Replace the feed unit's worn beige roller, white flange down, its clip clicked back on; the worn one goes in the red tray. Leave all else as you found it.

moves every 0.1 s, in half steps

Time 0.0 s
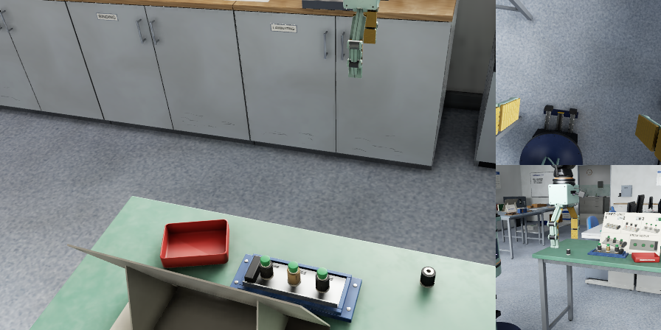C539 R552676573500600500535500594176e603490542

R500500500500500500460
R496500491500500500460
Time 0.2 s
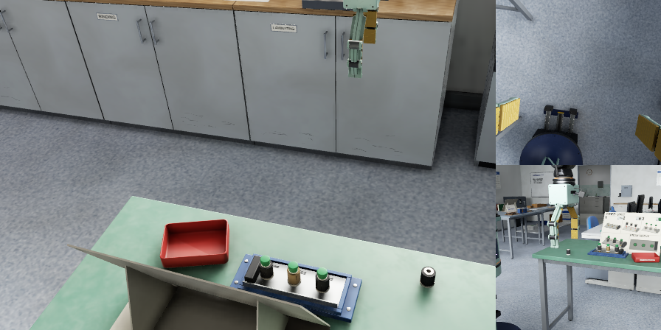C539 R552676573500600500535500594176e603490542

R492502477500500500460
R481506451500500500460
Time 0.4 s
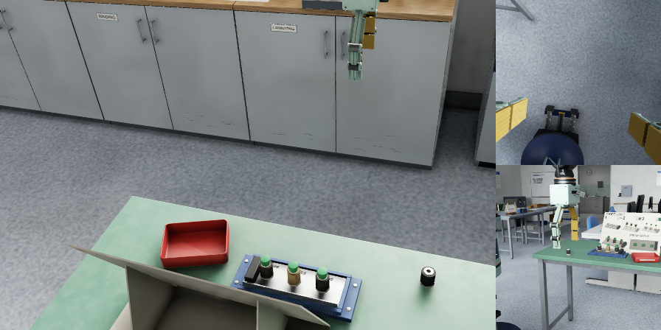C539 R550677570500600500535500594152e603490541

R471508425500500500460
R463508406500500500460
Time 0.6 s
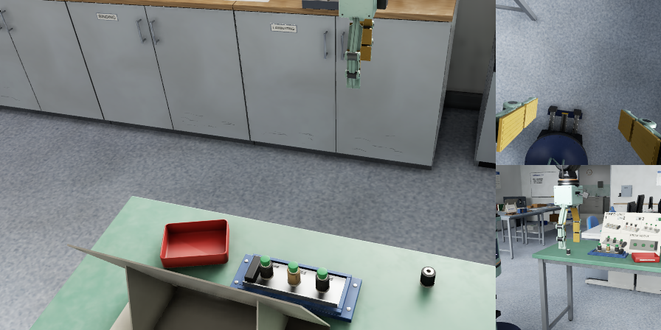C539 R548677563500600500535500594133e600490536

R459508400500500500460
R459510400499500502460
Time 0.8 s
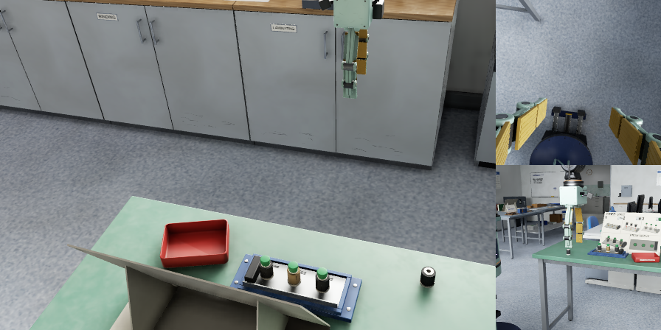C539 R543679550500600501535499594098e597491529

R460510398497500501460
R460508398497500501460
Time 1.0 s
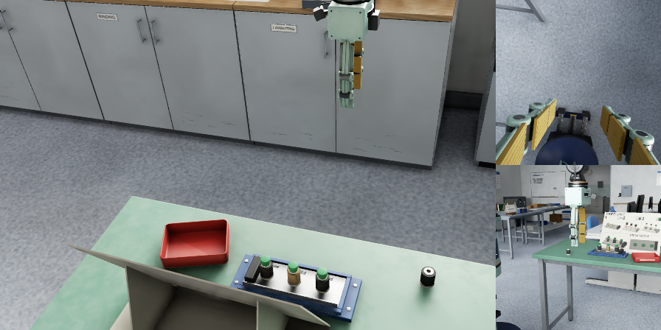C539 R539680540501600502535498593069e593491523

R460508398497500501474
R460510398
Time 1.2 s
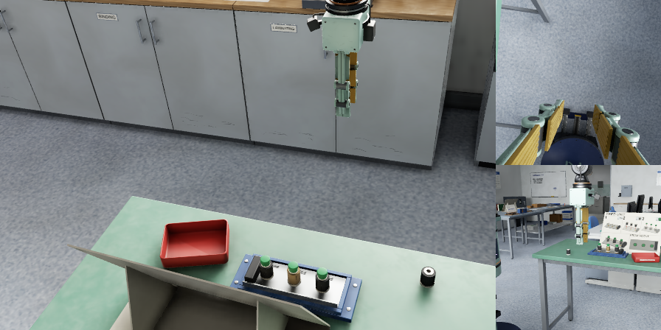C539 R534681529501600502536498593051e590492515

R460510398
R459510400
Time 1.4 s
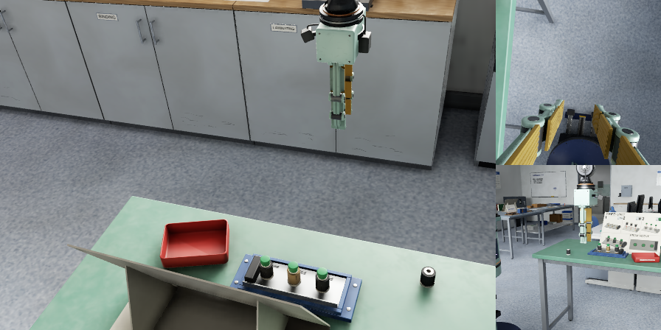C539 R530682518501600502536498593051e587494508

R459510397
R459510397
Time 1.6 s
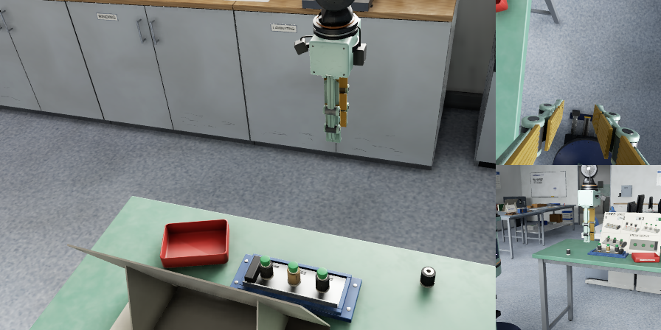C539 R527682510501600502536498593051e584495502

R459508397
R460508398
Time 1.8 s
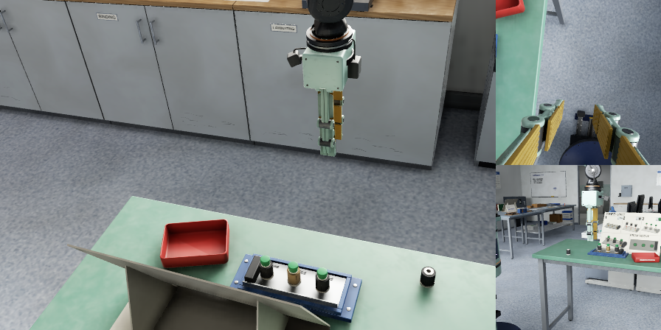C539 R522683497501600502536498593051e581497494

R459510400
R459510400
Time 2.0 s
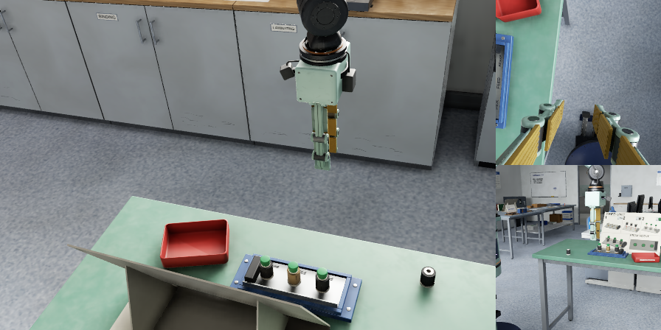C539 R517685486501600502536498593051e579499488

R459510400
R460510398
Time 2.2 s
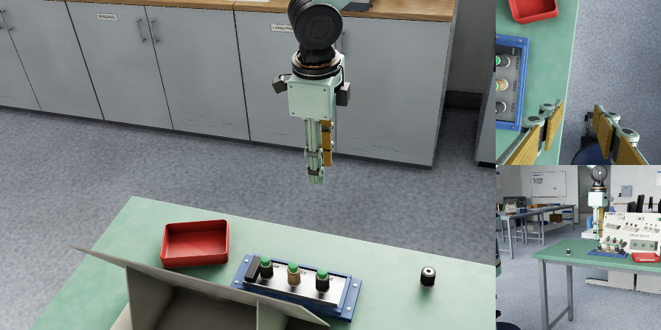C539 R514685478501600502535498593051e577501481

R459510397
R459508397
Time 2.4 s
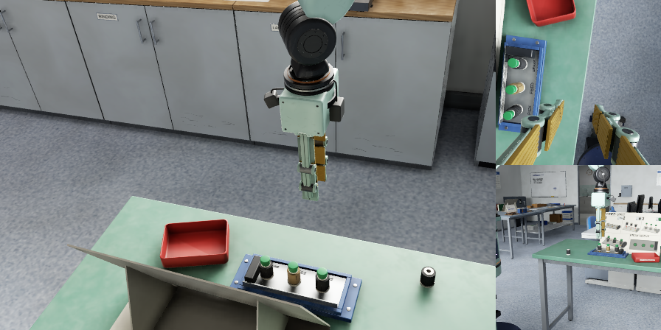C539 R509686464501600502535498593051e575504474

R458510399
R459510400
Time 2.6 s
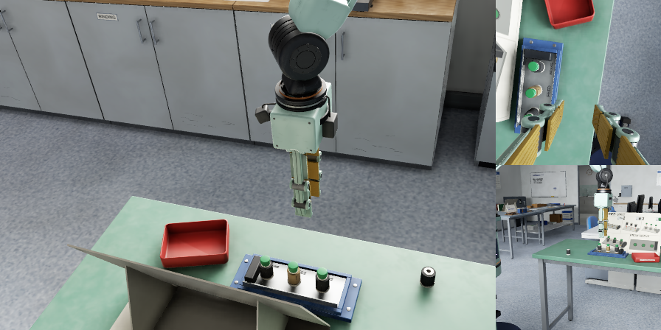C539 R504687454501600502535498593051e573507467

R460510398
R464514407
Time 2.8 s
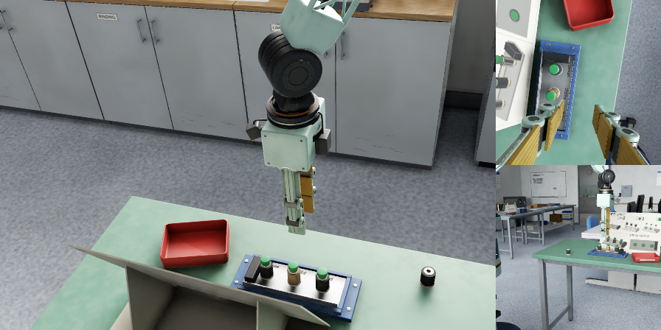C539 R500688443501600502535498593051e571511461

R467522423
R478526449
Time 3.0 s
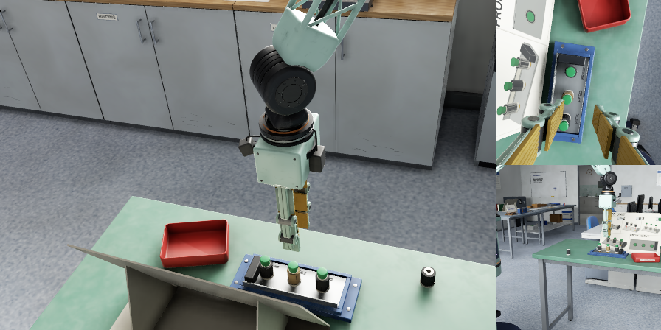C539 R497691436501600502535498593051e569515455

R488524473
R496516491
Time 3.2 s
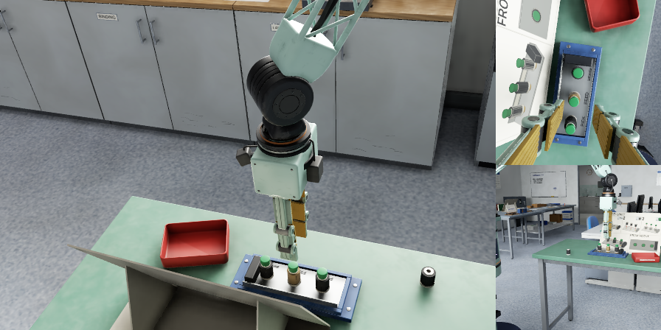C539 R497693433501600502535498593051e568517453

R498508499
hold
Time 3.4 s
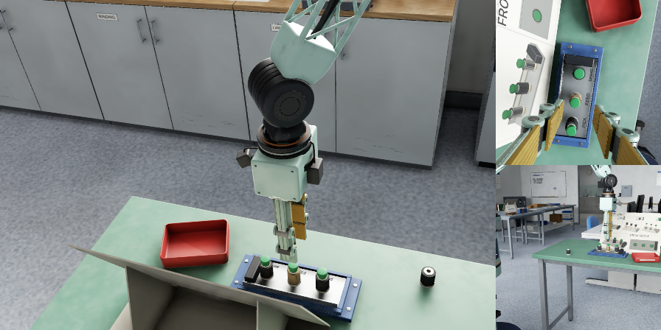C539 R496694433501600501535499594051e567518453

hold
R500502500497500501475
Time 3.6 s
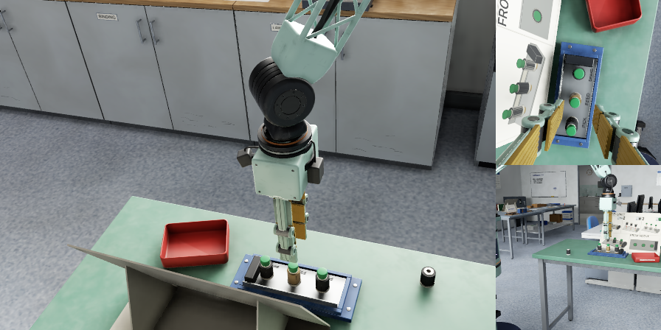C539 R496694433500600500535500594051e567517453

R498512499
R496526495500500500500
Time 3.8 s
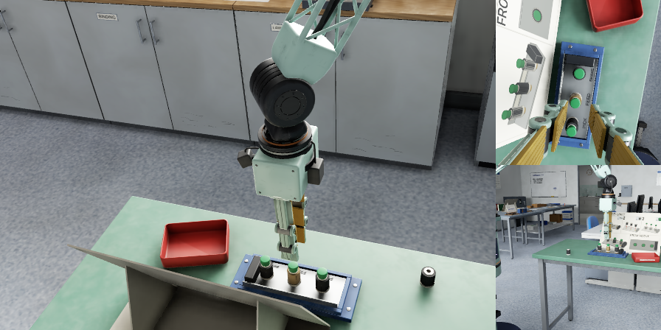C539 R496695433500600500535500593031e567518453

R495540493
R495548493
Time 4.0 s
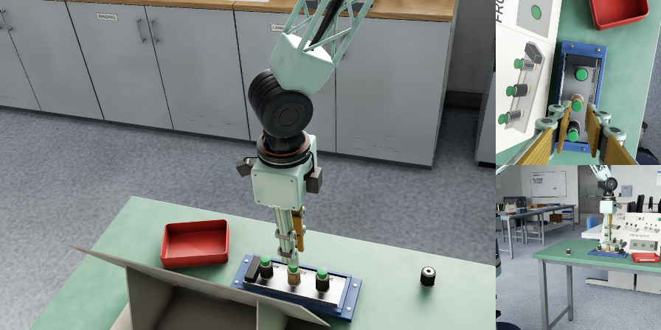C539 R496700432501600500535500594026e565521452

R496546498
R498542499
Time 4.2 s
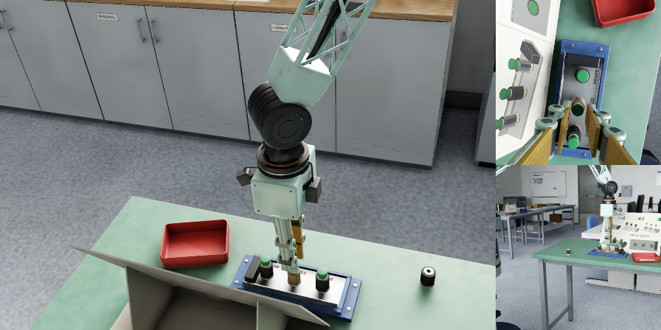C539 R495705432501600500535499594026e563525451

R500534500
R500524500
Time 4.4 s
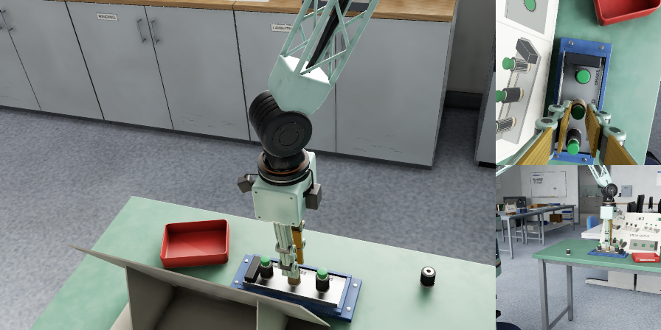C539 R495708432501600500535500594026e561527451

R502512501
hold
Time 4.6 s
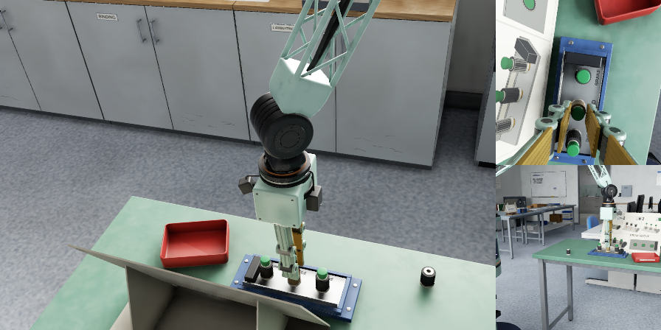C539 R495709432500600500535500594026e560528451

R500502500500500500474
hold
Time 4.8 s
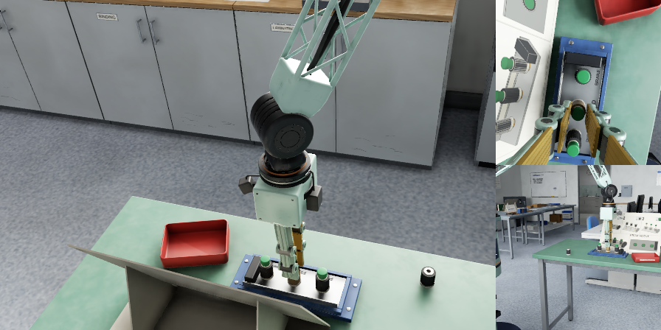C539 R495709432500600500535500594026e561528451

hold
hold
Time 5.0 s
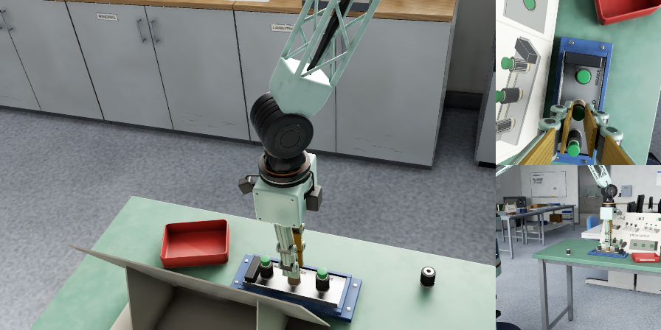C539 R495709432500600500535500594019e561528451

hold
hold
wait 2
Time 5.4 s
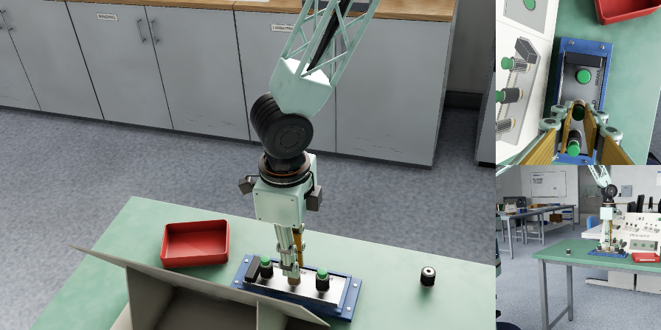C539 R495709432500600500535500594019e561528451

R499500502498500492500
R499498502494500483500
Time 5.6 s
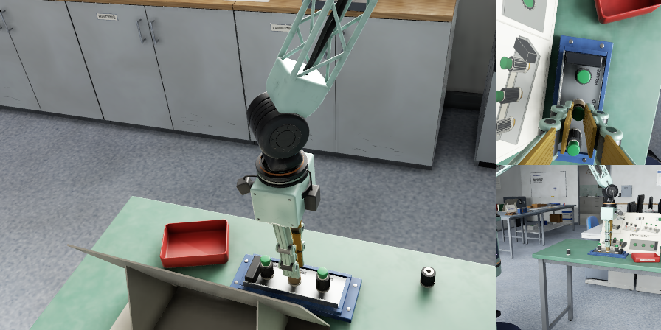C539 R495709432504600499535499594019e560529451

R496498503489500474500
R499496502488500475500
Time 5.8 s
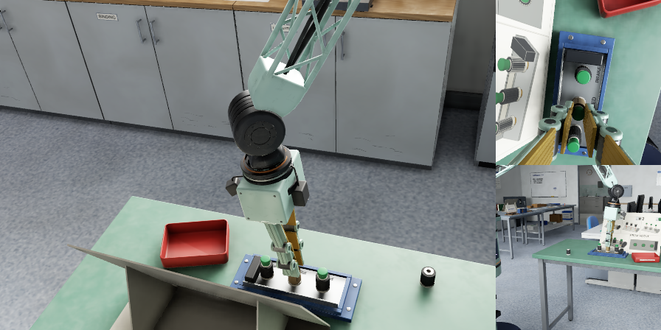C539 R495708432512599497535499594019e557533454

R500500500493500484500
hold
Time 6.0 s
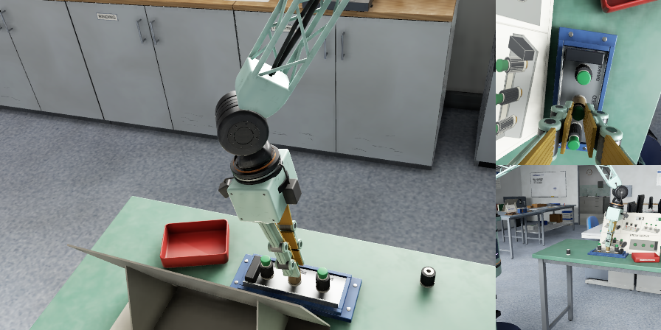C539 R495708432519598493535499594019e554536456

hold
hold
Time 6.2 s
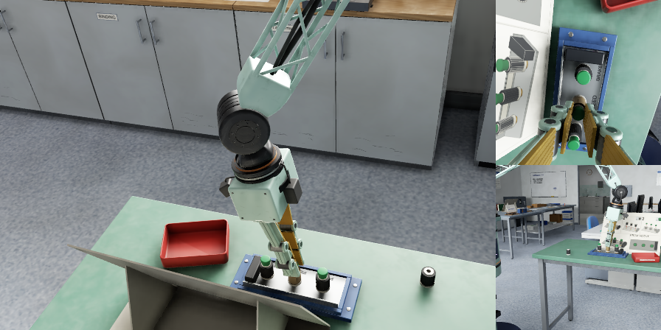C539 R495708432518598493535500594019e554536456

R500486500
R501474503501500503500
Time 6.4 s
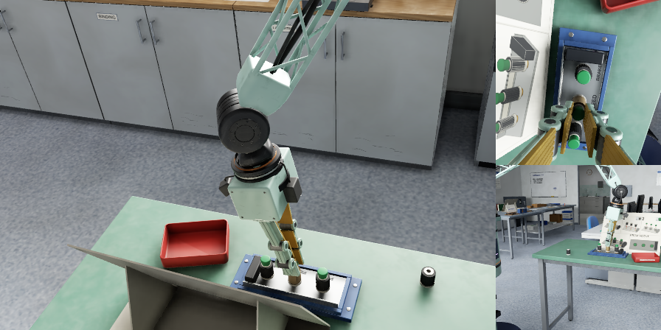C539 R495707432518598493535500594019e555535456

R506470517502500508500
R515478536505500512500
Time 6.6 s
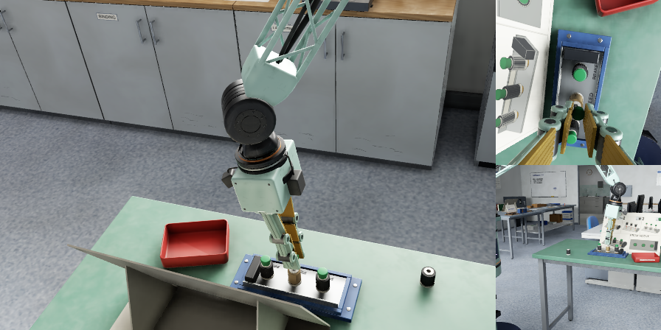C539 R496704435515599494535500594019e557531457

R526490560506500515500
R533502577508500518500
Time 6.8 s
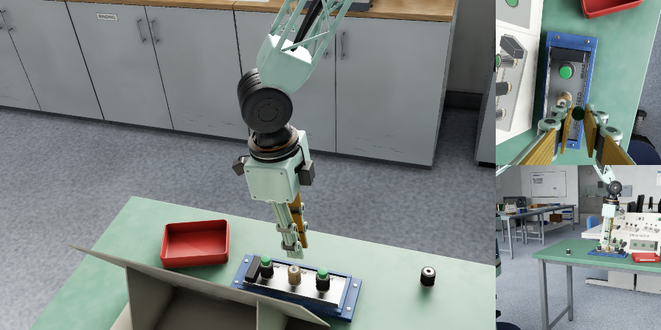C539 R499703442509600496535501593019e560526459

R532520579508500518500
R525538562508500514500
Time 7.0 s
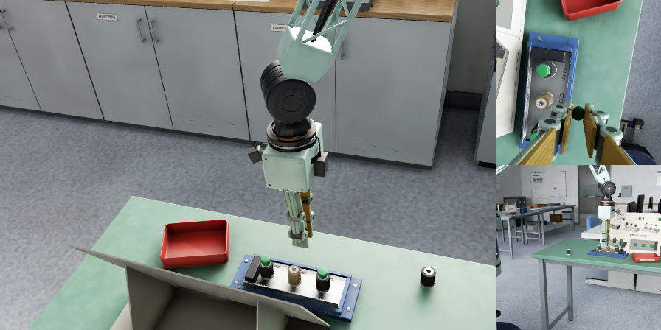C539 R502706450502600497535502593019e562522463

R514560537
R505572516
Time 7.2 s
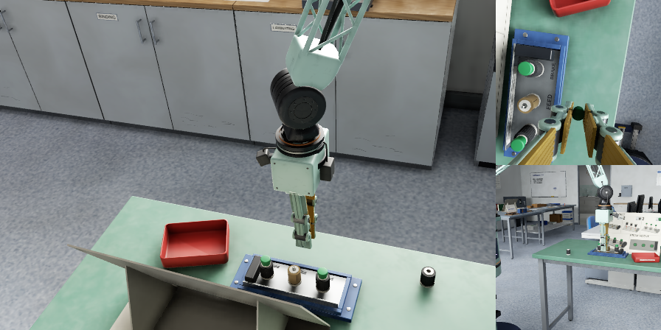C539 R503713453501600499535501594019e560524464

R502566505
R500548500
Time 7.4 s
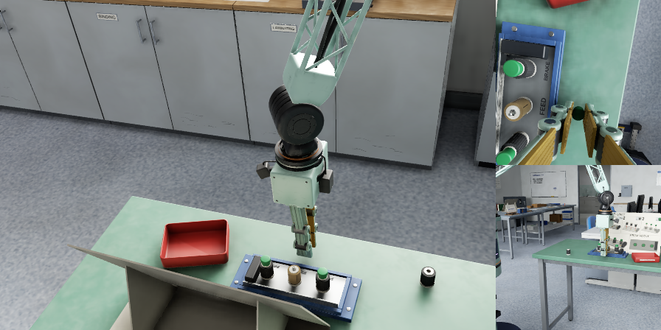C539 R503720453502600500535499594019e557529464

R500528500
R500520500500500504514
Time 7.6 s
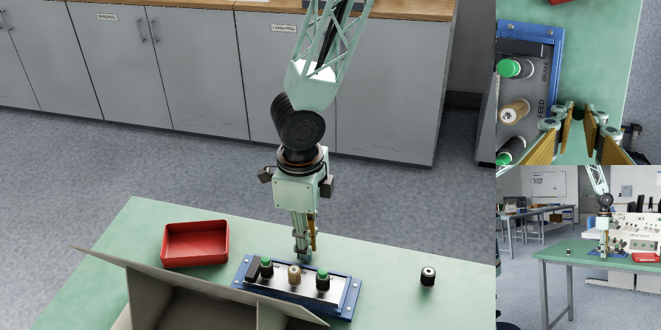C539 R503722453501600500535500594019e555532463

R500512500
hold
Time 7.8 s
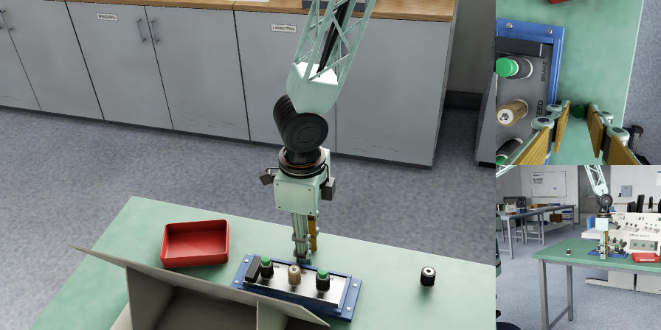C539 R503723453500600500535500594033e555533463

R500500500500500500500
hold
hold
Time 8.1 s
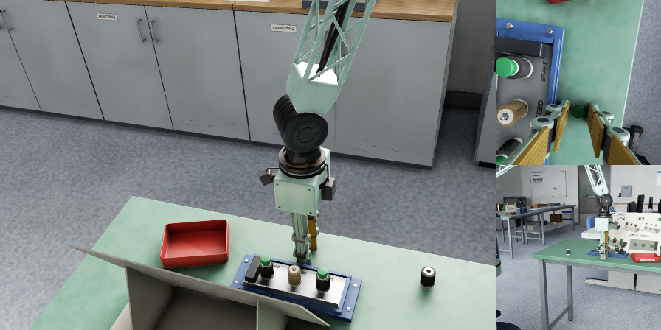C539 R503723453500600500535500594033e555533463

R500486500
R500466500
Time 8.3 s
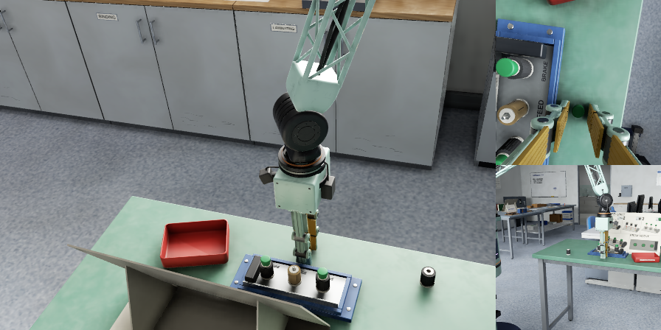C539 R503721453500600500535500594033e555532463

R500436500
R498416495500500500507
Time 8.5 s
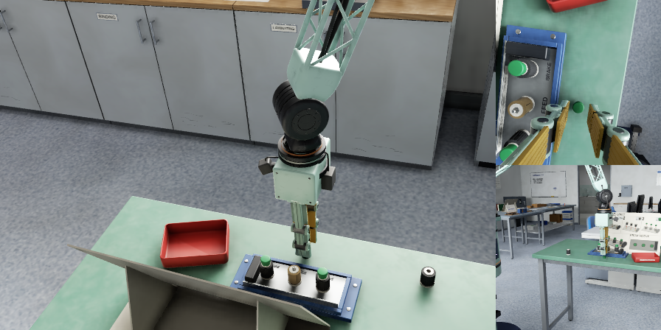C539 R503714453499600500535500594033e558527463

R492416477
R483436456
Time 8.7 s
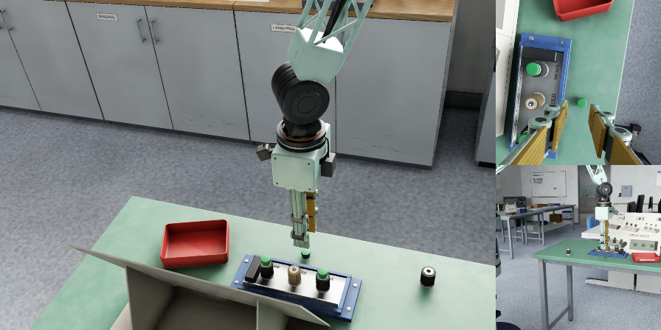C539 R502705450498600500535501594040e563521463

R472468430
R469490415
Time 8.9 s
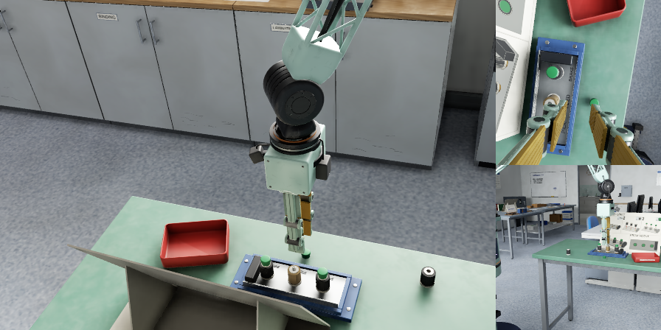C539 R499702443499600500535500594040e564519459

R472510423
R477522442
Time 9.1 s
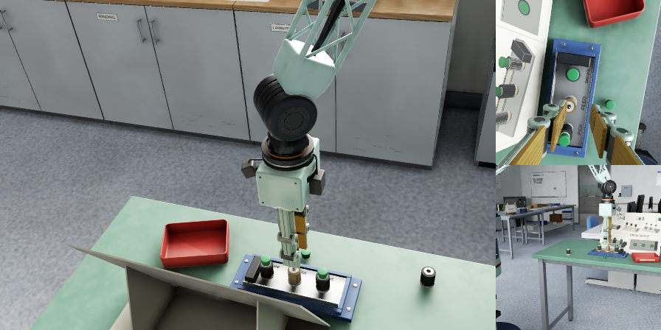C539 R497703435500600501535499594040e564522454

R488536468
R495546488
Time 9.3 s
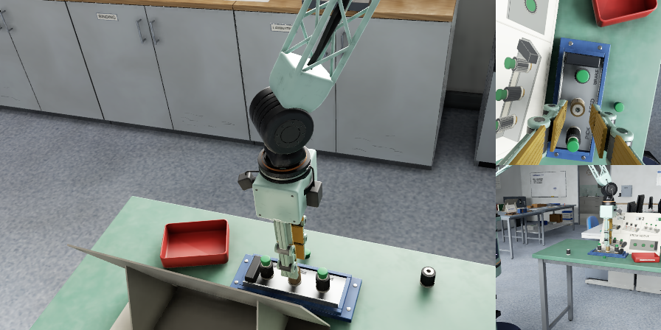C539 R496708432501600501535499594040e562526451

R498542499
R502530501
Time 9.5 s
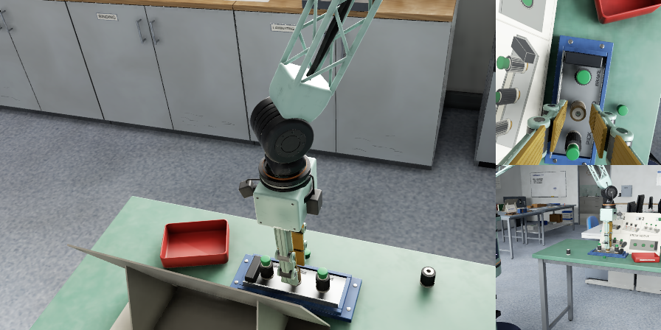C539 R495712432500600501535499594040e560529450

R500516500
hold
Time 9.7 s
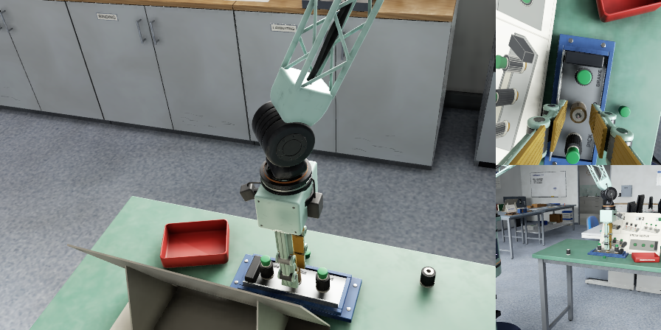C539 R495713432500600500535500594040e559531450

hold
R500498500500500500460
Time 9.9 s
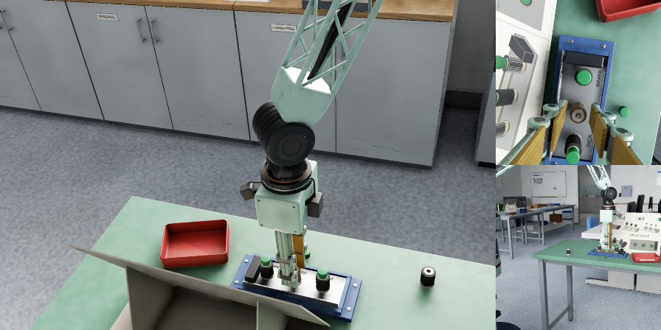C539 R495713432500600500535500594040e559530450

R500500500
hold
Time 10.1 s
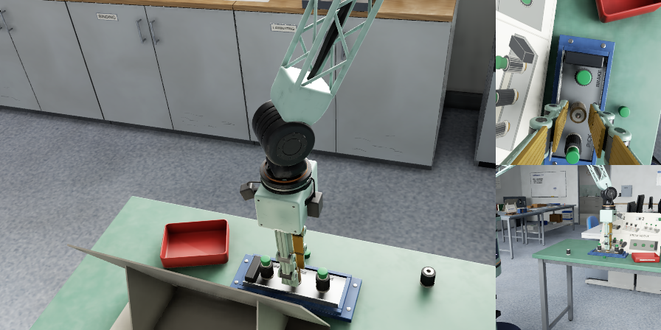C539 R495713432500600500535500594030e559530450

hold
hold
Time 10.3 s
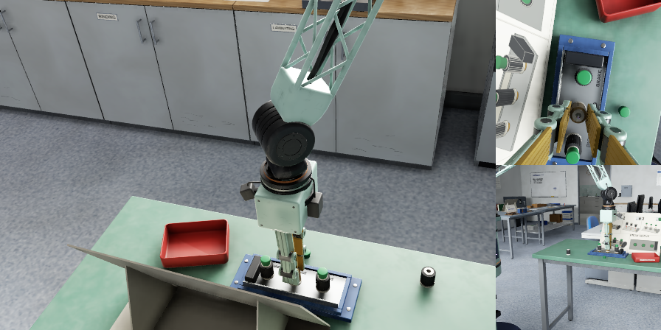C539 R495713432500600500535500594027e559530450

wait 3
R500484500
R500466500
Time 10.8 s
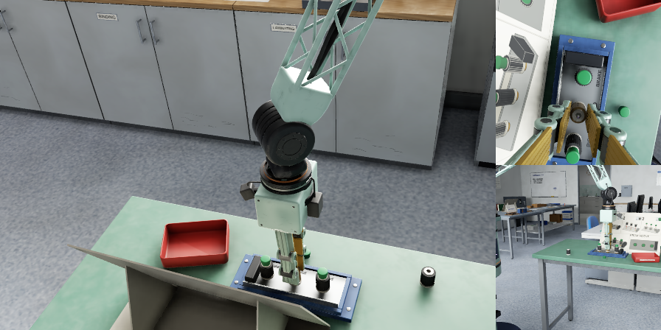C539 R495712432500600500535500594027e559530450

R502442501
R499430502
